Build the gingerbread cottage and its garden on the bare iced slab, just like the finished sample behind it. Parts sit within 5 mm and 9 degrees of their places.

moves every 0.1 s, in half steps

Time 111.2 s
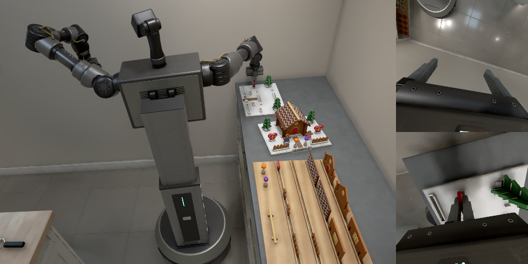C542 R571786677500600500600500501007e556688622 L323716621500600500400500493110e305624566

R500502500498500501517
hold
R500502500500500500500
hold
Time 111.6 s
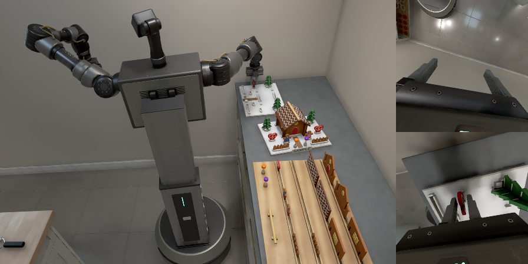C542 R571786677500600500600500502024e555688622 L323716621500600500400500493110e305624566

R499490498
R501476497
R498452497
R491430494
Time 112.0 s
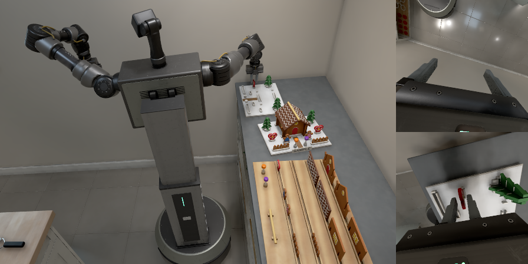C542 R570780676500600500600500502024e558684621 L323716621500600500400500493110e305624566

R475424480500492500500
R453436461500480500500
R432458444500464500500
R417476435498452501500
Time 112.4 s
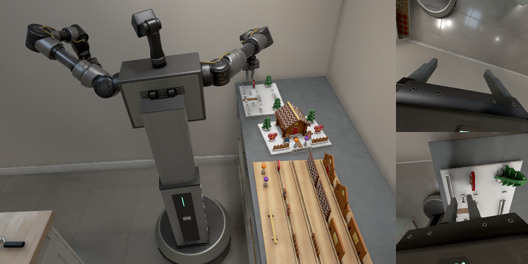C542 R560768668500600501598500518024e568673614 L323716621500600500400500493110e305624566

R409488430498442501500
R407492429498436501500
R408494428498434501500
R407494427497432499500
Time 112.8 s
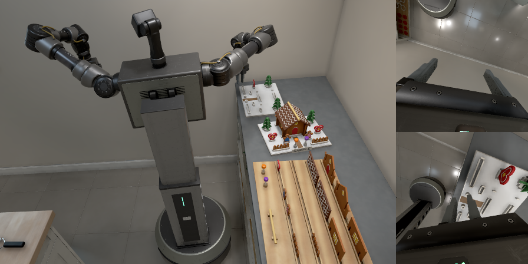C542 R542767654500600500582500558024e573669610 L323716621500600500400500493110e305624566

R407492427500434500500
R407492427500436500500
R410494427498442501500
R415494436497452499500
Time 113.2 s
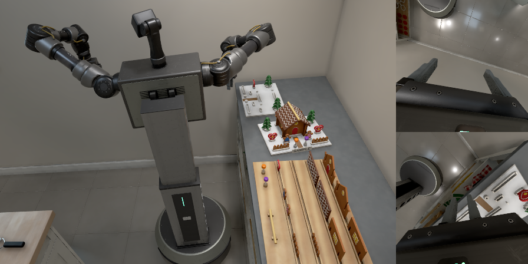C542 R526765641500600501554499584024e571667612 L323716621500600500400500493110e305624566

R429496446498464501500
R447496458498476501500
R468498473498488501500
hold
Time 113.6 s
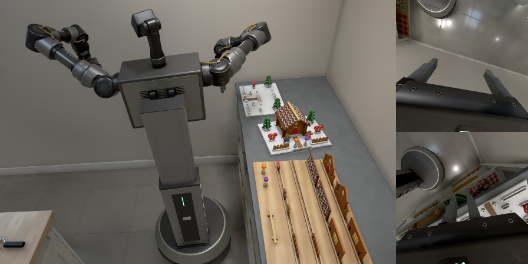C542 R515764633500600500537499593024e566667616 L323716621500600500400500493110e305624566

hold
hold
R500500500
hold
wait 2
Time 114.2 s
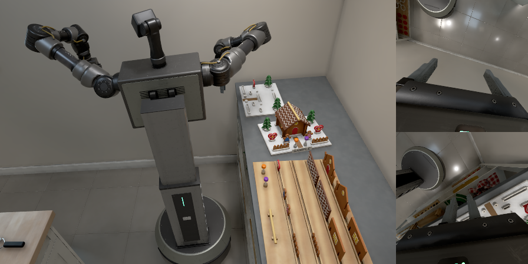C542 R515764633500600500537500593024e566667616 L323716621500600500400500493110e305624566

R499500498
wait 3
B500500498
B500500493
B500500485
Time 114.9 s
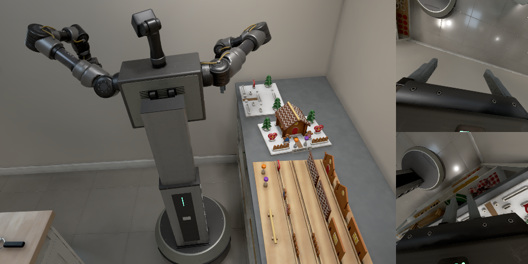C542 R515764632500600500538500593024e566667615 L323716622500600500400500494110e305624567

B500500475
L504498502 B500500467
B500500459
B500500452
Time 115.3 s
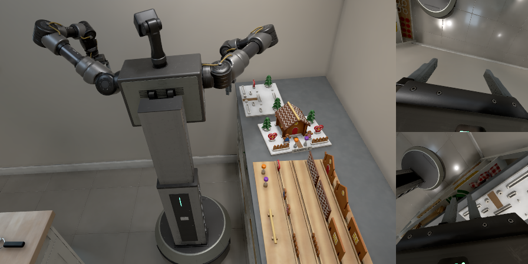C542 R525764625500600500546500589024e574667604 L333716633500600500400500503110e310624579

R502500499 L503500501 B500500445
B500500439
R503500498 B500500434
B500500428
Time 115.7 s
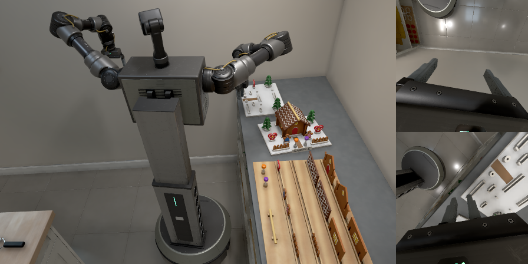C542 R540764611500600500559500581024e587667579 L352716648500600500402500518110e323624602

B500500425
B500500420
B500500418
R499498498 B500500415
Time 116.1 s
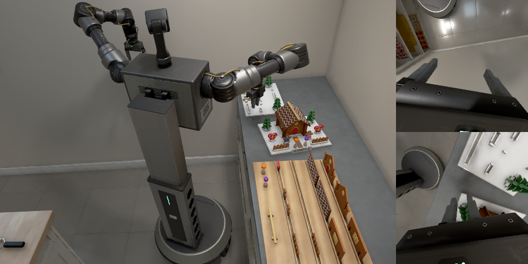C542 R559764587500600500576500565024e597667544 L383716666500600500408500539110e345624628

L502500499 B500500415
B500500416
B500500416
B500500418
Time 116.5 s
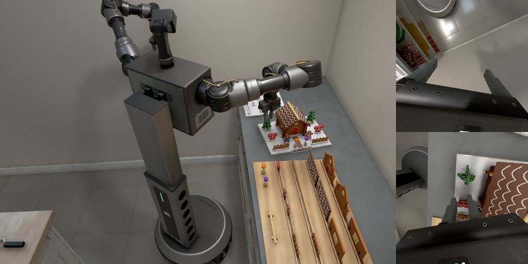C542 R573764552500600500591500542024e599667505 L427716677500600500423500564110e376624649

B500500421
B500500422
B500500427
B500500432
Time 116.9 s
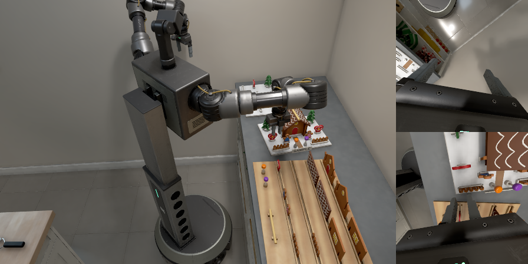C542 R577764522500600500598500520024e591667470 L463716676500600500439500579110e407624661

L497498499 B500500438
B500500444
R498500501 B500500452
B500500459
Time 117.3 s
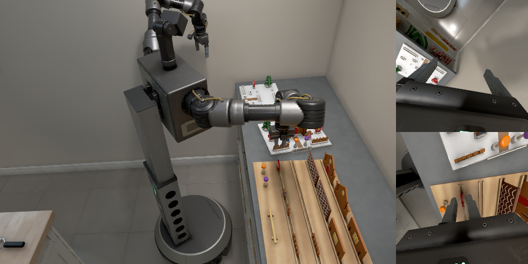C542 R576764502500600500600500505024e581667446 L486716672500600500452500588110e431624665

R499500503 L497500502 B500500466
B500500474
B500500483
R499498503 L497500502 B500500491
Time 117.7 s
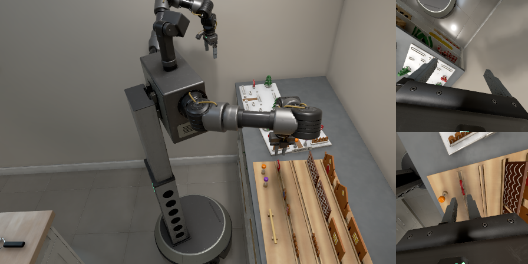C542 R574764489500600500600500495024e575667436 L501716667500600500461500592110e442624666

hold
hold
hold
hold
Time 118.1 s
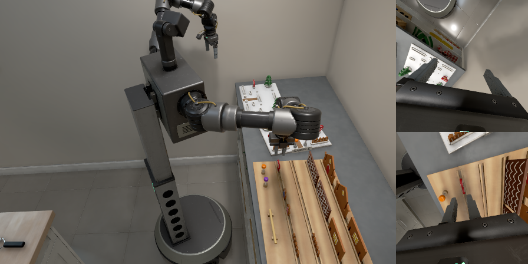C542 R573764489500600500600500495024e574667435 L501716667500600500461500592110e443624666

hold
R500512500
R502524503
R503540505500498500500
